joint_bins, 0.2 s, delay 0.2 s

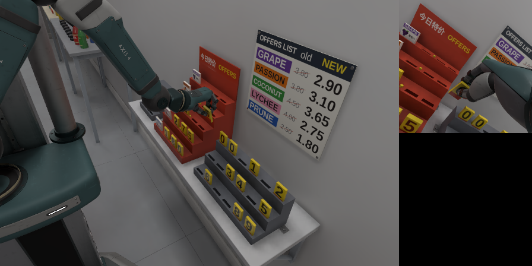R joints -96 30 121 -38 9, -22 601 225, -14 48 -87, 3 88 48, 4, tips 15 35 124, 23 53 126, 6 55 125. Torso joints 665. Base. Camera 600 174 688, -68 43 -60, 52 85 2

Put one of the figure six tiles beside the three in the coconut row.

127 128 128 128 128 0 128 128 128 128 128 128 128 128 128 128 115 128 128
